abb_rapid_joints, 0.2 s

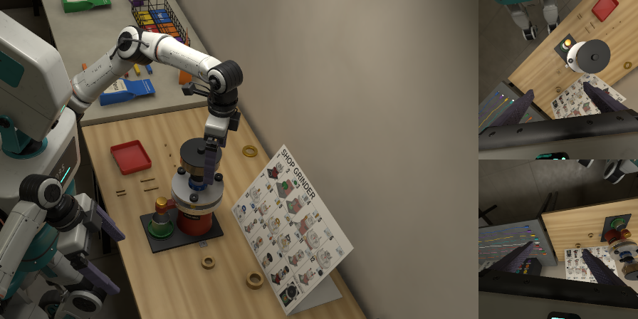R joints 124 60 -72 131 -71 98 -119, 362 -195 391, 48 13 -87, -26 97 0, 128. L joints 141 9 -130 55 -35 101 -147, 504 128 443, 0 0 -100, 0 100 0, 128. Torso joints 311. Base. Camera 652 -867 1434, -6 72 -70, 97 20 12
T_ROB_R: MoveAbsJ [123.5,60.0,-72.0,131.0,-71.3,97.5,-119.2], vmax, fine, tool0;
T_ROB_R: g_MoveTo 128.0;
T_ROB_L: MoveAbsJ [141.5,9.3,-130.1,55.2,-34.5,100.8,-147.4], vmax, fine, tool0;
T_ROB_L: g_MoveTo 128.0;
Set_torso [311.2];
Set_base [0.0,0.0,0.0];

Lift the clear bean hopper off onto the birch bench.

T_ROB_R: MoveAbsJ [123.6,60.0,-72.0,131.1,-71.3,97.5,-119.1], vmax, fine, tool0;
T_ROB_L: MoveAbsJ [141.6,9.4,-130.0,55.6,-34.6,100.8,-147.2], vmax, fine, tool0;
Set_base [21.0,0.5,6.9];
